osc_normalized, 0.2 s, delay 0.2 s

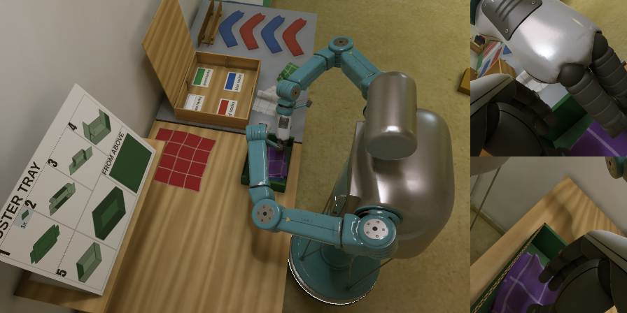R 378 -163 100, 0 0 -100, -2 100 0, 29, tips 15 25 124, 21 69 125, 4 69 125. L 452 -160 100, 0 -2 -100, -2 100 -2, 29, tips 15 -25 124, 21 -69 125, 4 -69 125. Base. Camera 362 618 1256, 13 -50 -85, -97 -25 0

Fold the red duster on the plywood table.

[0.000, 0.001, 0.003, 0.000, 0.000, 0.000, 0.39, 0.000, 0.000, 0.000, 0.000, 0.000, 0.000, 0.000, 0.000, 0.000, 0.000, 0.000, 0.005, 0.000, 0.000, 0.000, 0.38, 0.000, 0.000, 0.000, 0.000, 0.000, 0.000, 0.000, 0.000, 0.000, 0.000, 0.000, 0.000]
